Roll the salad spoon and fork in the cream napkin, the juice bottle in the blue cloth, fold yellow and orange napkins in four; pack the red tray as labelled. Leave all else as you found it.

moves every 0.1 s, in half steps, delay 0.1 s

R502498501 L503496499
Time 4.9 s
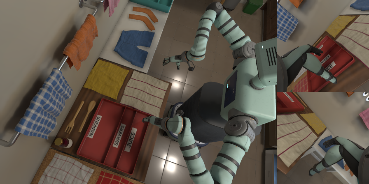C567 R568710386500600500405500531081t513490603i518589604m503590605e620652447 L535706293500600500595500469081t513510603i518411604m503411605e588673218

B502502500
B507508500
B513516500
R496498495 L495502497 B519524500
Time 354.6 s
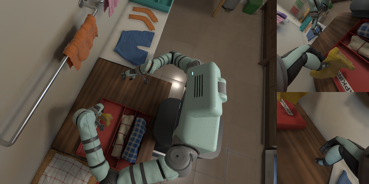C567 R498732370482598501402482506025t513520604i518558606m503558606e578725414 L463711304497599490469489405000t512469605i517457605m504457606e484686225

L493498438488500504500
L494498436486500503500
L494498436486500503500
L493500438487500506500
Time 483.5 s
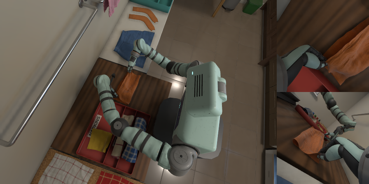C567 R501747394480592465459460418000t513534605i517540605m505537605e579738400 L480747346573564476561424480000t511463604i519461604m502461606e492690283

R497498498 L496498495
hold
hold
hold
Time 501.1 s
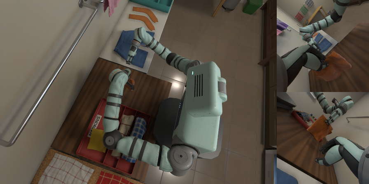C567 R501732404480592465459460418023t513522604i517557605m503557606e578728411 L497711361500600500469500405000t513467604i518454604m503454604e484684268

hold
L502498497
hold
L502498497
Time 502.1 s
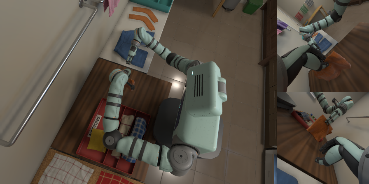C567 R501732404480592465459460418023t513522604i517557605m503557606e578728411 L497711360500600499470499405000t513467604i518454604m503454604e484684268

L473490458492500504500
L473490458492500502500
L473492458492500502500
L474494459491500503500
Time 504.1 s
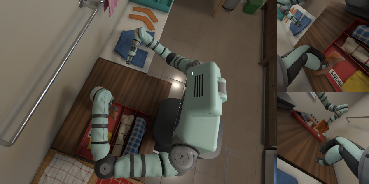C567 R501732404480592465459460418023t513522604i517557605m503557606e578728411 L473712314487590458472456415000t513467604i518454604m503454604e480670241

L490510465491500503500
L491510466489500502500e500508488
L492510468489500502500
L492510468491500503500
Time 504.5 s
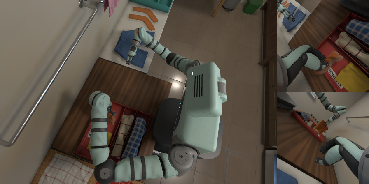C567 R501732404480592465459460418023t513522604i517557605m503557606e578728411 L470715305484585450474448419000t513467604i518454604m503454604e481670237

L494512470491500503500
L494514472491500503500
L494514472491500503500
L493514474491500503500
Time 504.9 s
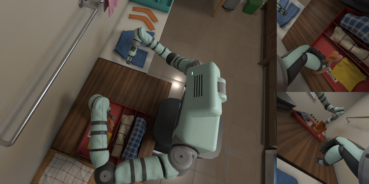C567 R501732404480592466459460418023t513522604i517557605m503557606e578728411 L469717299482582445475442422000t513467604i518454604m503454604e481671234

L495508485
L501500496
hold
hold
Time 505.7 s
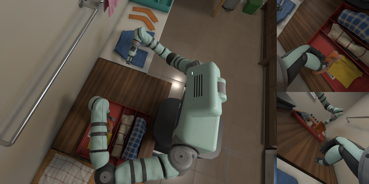C567 R501732404480592465459460418023t513522604i517557605m503557606e578728411 L467720296481579442476439425000t513467604i518454604m503454604e481671233

hold
hold
hold
hold
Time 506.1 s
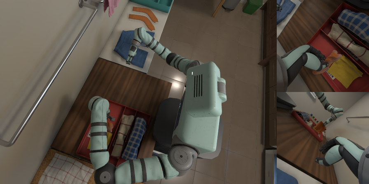C567 R501732404480592465459460418023t513522604i517557605m503557606e578728411 L467720296481579442476439425000t513467604i518454604m503454604e481671233

hold
hold
L496496481
L490496465
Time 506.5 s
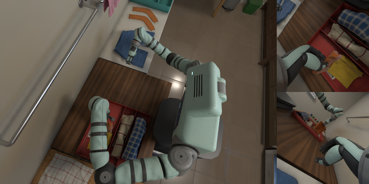C567 R501732404480592465459460418023t513522604i517557605m503557606e578728411 L467720296481579442476439425000t513467604i518454604m503454604e481671233

L491496463
L494496470
L496498481
L498502492
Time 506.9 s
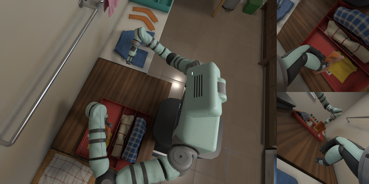C567 R501732404480592466459460418023t513522604i517557605m503557606e578728411 L465719288481579442476439425000t513467604i518454604m503454604e483671227

L500510500
L503518502
L505520503
L504518505
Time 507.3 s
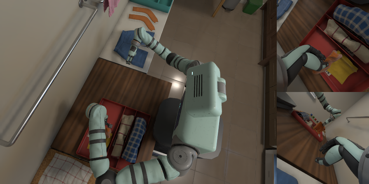C567 R501732404480592465459460418023t513522604i517557605m503557606e578728411 L465723289481579442476439425000t513467604i518454604m503454604e483672227

L503514509
L506510513
L509508515
L510506518
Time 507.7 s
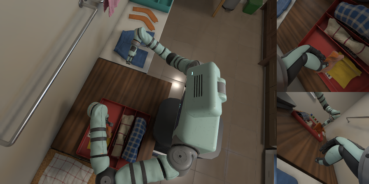C567 R501732404480592466459460418023t513522604i517557605m503557606e578728411 L466726291481579442476439425000t513467604i518454604m503454604e482675229

L508506520
L508506517
L508506517
L508508517
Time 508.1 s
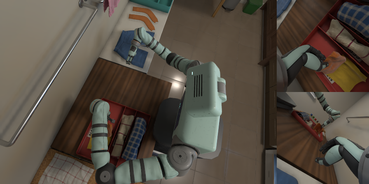C567 R501732404480592466459460418023t513522604i517557605m503557606e578728411 L467728296481579442476439425000t513467604i518454604m503454604e481676233

L508508520
L507508519
L508508517
L509510515
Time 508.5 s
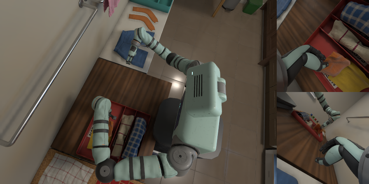C567 R501732404480592466459460418023t513522604i517557605m503557606e578728411 L469731300481579442476439425000t513467604i518454604m503454604e481678237

L509510515
L508510517
L506512516
L507514514
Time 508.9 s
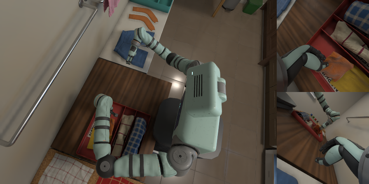C567 R501732404480592466459460418023t513522604i517557605m503557606e578728411 L470734305481579442476439425000t513467604i518454604m503454604e481680241

L507514514
L507512514
L506514513
L507514512
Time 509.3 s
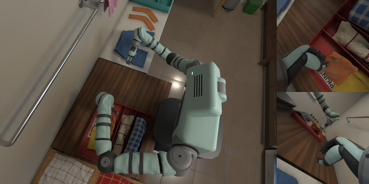C567 R501732404480592466459460418023t513522604i517557605m503557606e578728411 L471737308481579442476439425000t513467604i518454604m503454604e481682245

L507514512
L505514511
L506514509
L506514509e506522513
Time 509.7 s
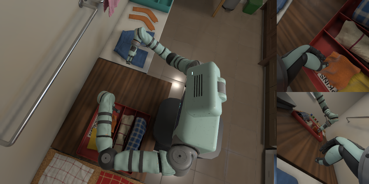C567 R501732404480592465459460418023t513522604i517557605m503557606e578728411 L472741311481579442476439425000t513467604i518454604m503454604e481685248

L505514511
L504516508
L504516508
L503514507
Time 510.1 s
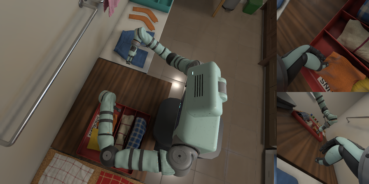C567 R501732404480592465459460418023t513522604i517557605m503557606e578727411 L473745314481579442476439425000t513467604i518454604m503454604e482688250

L503508502
hold
hold
hold
L501496498t500492497i500505498m500501499
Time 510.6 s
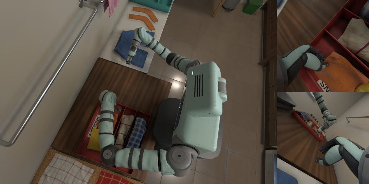C567 R501732404480592465459460418023t513522604i517557605m503557606e578727411 L473747315481579442476439425000t513467604i518454604m503454604e482690252

Lt500500499i500498500m500495500
L501494498t499510501i500489501m500489501
Lt499514501i500486501m500487501
L502494497t499514501
Lt500508500
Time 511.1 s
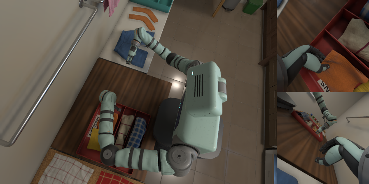C567 R501732404480592465459460418023t513522604i517557605m503557606e578727411 L473747315481579442476439425020t513476604i518444605m503443605e482690252

L501494498t500503500
hold
hold
L501494498
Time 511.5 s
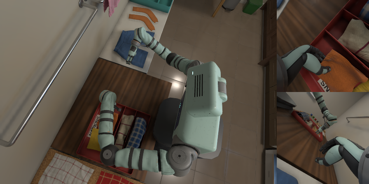C567 R501732404480592465459460418023t513522604i517557605m503557606e578727411 L473746315481579442476439425029t512481604i518440605m503440605e482689252

hold
hold
L502496497
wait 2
L503492502
L503488507
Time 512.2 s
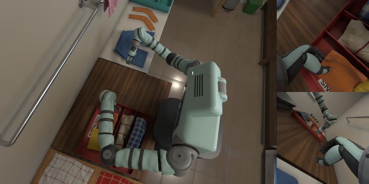C567 R501732404480592465459460418023t513522604i517557605m503557606e578727411 L473746315481579442476439425029t512481604i518440605m503440605e482689252

L504486508
L504484508
L504480508
L504478508503500499500
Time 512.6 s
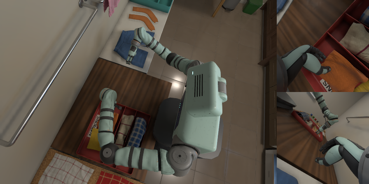C567 R501732404480592465459460418023t513522604i517557605m503557606e578727411 L474743317481579442476439425029t512481604i518440605m503440605e482687254

L506474506506500499500
L506472506506500499500
L506468506506500499500
L507466504507500497500
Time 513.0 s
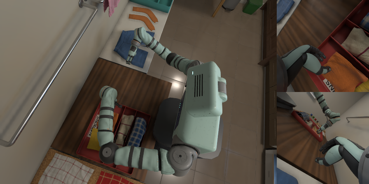C567 R501732404480592465459460418023t513522604i517557605m503557606e578727411 L475738319482581444475441423029t512481604i518440605m503440605e482685254

L506464502507500497500
L506462502507500497500
L507458500507500497500
L507456500508500498500
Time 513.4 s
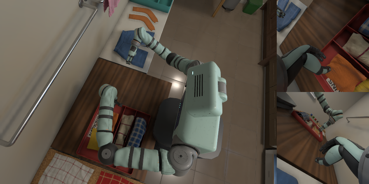C567 R501732404480592465459460418023t513522604i517557605m503557606e578727411 L476732320483583448474445421029t512481604i518440605m503440605e481681253

L510454499507500497500
L509450497507500497500
L511446495507500497500
L512448493506500499500
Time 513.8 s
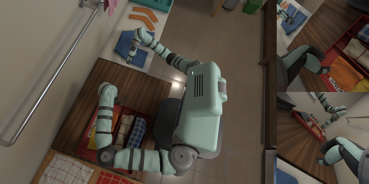C567 R501732404480592465459460418023t513522604i517557605m503557606e578727411 L478721321485587453473451417029t512481604i518440605m503440605e480675250

L508466496
L504488498501500498500
hold
hold
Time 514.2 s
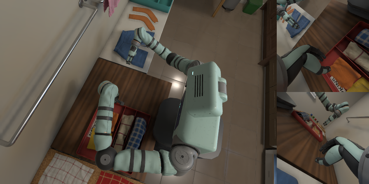C567 R501732404480592465459460418023t513522604i517557605m503557606e578727411 L479714321485588455473453416029t512481604i518440605m503440605e480671249

R507484497501502498500t500497500i500503500m500503500 L503492495503498499500t500503500i500497500m500497500
R512472496504506498500t500492500i500508500m500508500 L506484494506498499500t500508500i500492500m500492500
R513468494505506496500t500487500i500514500m500513500 L507482493507500500500t500514500i500487500m500487500
R512468496505506496500t500483500i500517500m500517500 L507482493506502499500t500517500i500484500m500483500
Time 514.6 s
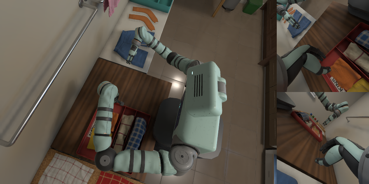C567 R502730404480592466458461418025t513520604i517558605m503558606e579727412 L480713320486589457473455415031t512482604i518439605m503439605e480671248

R512470496504506498500t500481500i500518500m500518500 L506482494507500497500t500519500i500482500m500482500
R512470496504504498500t500481499i500518499m500518499 L506482494507500497500t500518499i500484499m500482500
R512470496502504497500t500485498i500514498m500515499 L507482493507500497500i500489498
R512470496502506497500t500491499 L507482493507500497500
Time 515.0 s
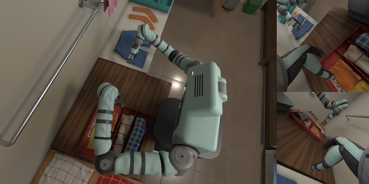C567 R504724404481594471453465419064t513501605i517578606m503578606e582724415 L481710320487591461472459413071t512502605i518418606m503419606e480670245

R512470496505506496500i500503499 L507482493506500499500
R512468496505506496500m500501500e501488510 L507484493506500499500
R512468496504506498500 L506482494507500497500
R512470496504506498500 L506482494507500497500
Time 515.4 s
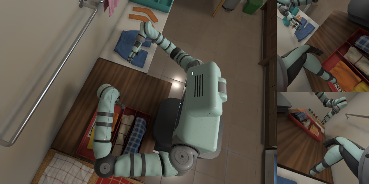C567 R507717404483595475448470420081t513490603i518589604m503590605e583721418 L482706319489593466471464411081t512511603i518414605m503410605e480670242

R512470496504504498500 L507482493506500499500
R512470496504504498500 L507482493506500499500
R513470494505506496500 L506482494507500497500
R512470496503506495500 L506484494507500497500
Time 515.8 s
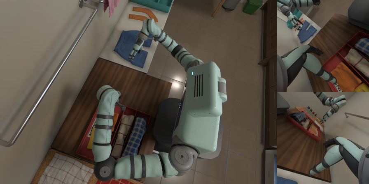C567 R510711403483596479445473421081t513490603i518589604m503590605e585717421 L484703318490595470471469410081t512511603i518414605m503410605e481669240

R512468496502506497500 L507484493507500497500
R512470496504504498500 L507484493506500499500e500508493
R508482496503502499500 L505488496503500499500
hold
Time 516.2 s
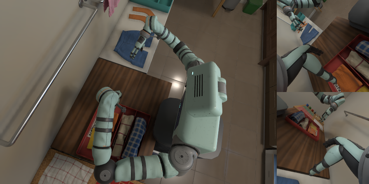C567 R512705403486597482440477423081t513490603i518589604m503590605e587711425 L485700317492596475470474408081t512511603i518414605m503410605e481669237

hold
hold
B499500500
B491500500
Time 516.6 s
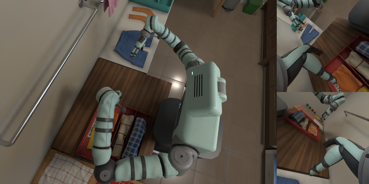C567 R512704403485597483440477423081t513490603i518589604m503590605e587711425 L485699318492597475470474408081t512511603i518414605m503410605e481669237

R504496498 B478500500
B463500500
B452500500
B446501500
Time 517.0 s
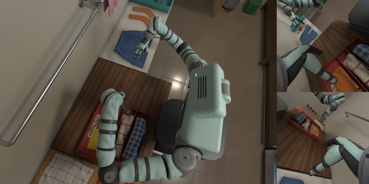C567 R520705401486597482440477423081t513490603i518589604m503590605e597711422 L492700315493597475470474408081t512511603i518414605m503410605e490669234

L503496495 B447501500
B453500500
B463500499
R491502503 B477500499
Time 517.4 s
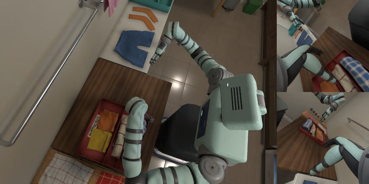C567 R544704392485597483440477423081t513490603i518589604m503590605e618711415 L517699307491597476470474408081t512511603i518414605m503410605e511669227

hold
hold
hold
hold
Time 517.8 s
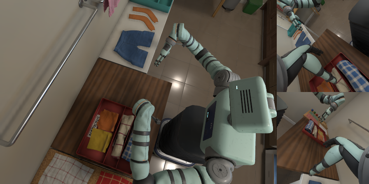C567 R549704391485597483440477423081t513490603i518589604m503590605e623711413 L521699306492597475470474408081t512511603i518413605m503410605e517670226

hold
hold
hold
hold
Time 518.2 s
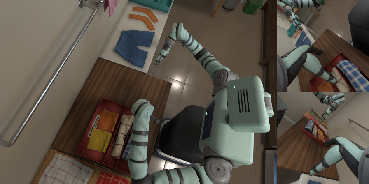C567 R549704391485597483440477423081t513490603i518589604m503590605e624711413 L521699306492597475470474408081t512511603i518413605m503410605e517669225

hold
hold
hold
hold
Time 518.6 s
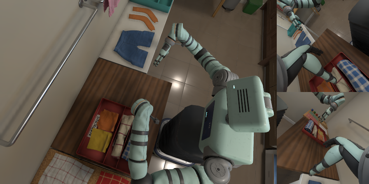C567 R548704391485597483440477423081t513490603i518589604m503590605e624711413 L521700306492597475470474408081t512511603i518413605m503410605e517669226

hold
hold
hold
hold
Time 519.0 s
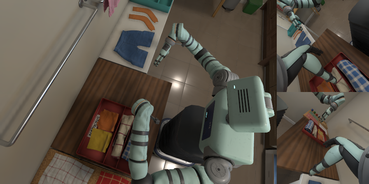C567 R549704391485597483440477423081t513490603i518589604m503590605e624711413 L521699306492597475470474408081t512511603i518413605m503410605e517669226

hold
hold
hold
hold
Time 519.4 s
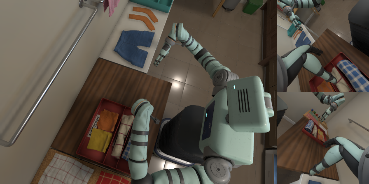C567 R549704391485597483440477423081t513490603i518589604m503590605e624711413 L521699306492597475470474408081t512511603i518412605m503410605e517669226

hold
hold
hold
hold
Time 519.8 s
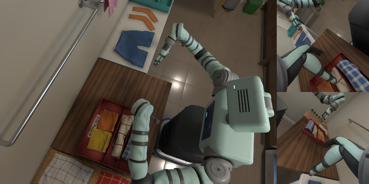C567 R549704391485597483440477423081t513490603i518589604m503590605e624711413 L521699306492597475470474408081t512511603i518412605m503410605e517669226

done
